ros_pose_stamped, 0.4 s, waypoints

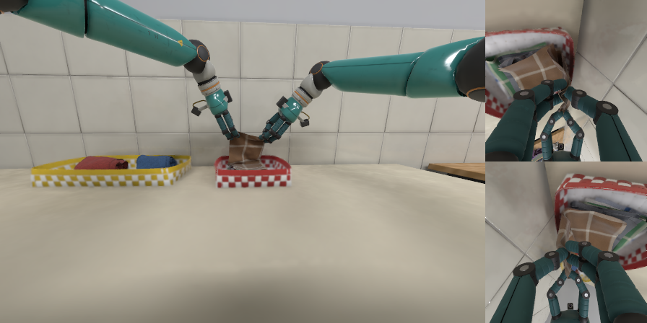R 741 -108 903, 33 60 -73, -90 -2 -43, 0, tips 0 -6 144, 12 7 146, -12 7 146. L 737 -2 913, 41 -39 -82, 90 1 44, 0, tips 0 4 144, 12 -7 146, -12 -8 146. Base. Head -3 12. Camera 185 -5 936, 98 -5 -21, -5 -100 0
right_pose: {position: {x: 0.7410, y: -0.1077, z: 0.9035}, orientation: {x: -0.709, y: 0.601, z: 0.073, w: 0.362}}
right_gripper: {position: 0.0000}
right_thumb: {thumb_x: 0.0000, thumb_y: -0.0058, thumb_z: 0.1441}
right_index: {index_x: 0.0115, index_y: 0.0070, index_z: 0.1455}
right_middle: {middle_x: -0.0115, middle_y: 0.0074, middle_z: 0.1458}
left_pose: {position: {x: 0.7375, y: -0.0023, z: 0.9133}, orientation: {x: 0.703, y: 0.645, z: 0.019, w: 0.298}}
left_gripper: {position: 0.0000}
left_thumb: {thumb_x: 0.0000, thumb_y: 0.0043, thumb_z: 0.1437}
left_index: {index_x: 0.0115, index_y: -0.0073, index_z: 0.1460}
left_middle: {middle_x: -0.0115, middle_y: -0.0079, middle_z: 0.1463}
base: {forward: 0.0000, left: 0.0000, turn_left: 0.000}
head: {pan: -0.051, tilt: 0.210}

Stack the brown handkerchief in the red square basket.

right_pose: {position: {x: 0.7224, y: -0.1026, z: 0.8776}, orientation: {x: -0.717, y: 0.595, z: 0.090, w: 0.352}}
right_thumb: {thumb_x: 0.0000, thumb_y: -0.0047, thumb_z: 0.1437}
right_index: {index_x: 0.0115, index_y: 0.0057, index_z: 0.1450}
right_middle: {middle_x: -0.0115, middle_y: 0.0055, middle_z: 0.1450}
left_pose: {position: {x: 0.7151, y: 0.0038, z: 0.8886}, orientation: {x: 0.695, y: 0.662, z: 0.019, w: 0.280}}
left_thumb: {thumb_x: 0.0000, thumb_y: -0.0041, thumb_z: 0.1394}
left_index: {index_x: 0.0115, index_y: 0.0005, index_z: 0.1427}
left_middle: {middle_x: -0.0115, middle_y: 0.0008, middle_z: 0.1428}
base: {forward: 0.0001, left: 0.0001, turn_left: 0.000}
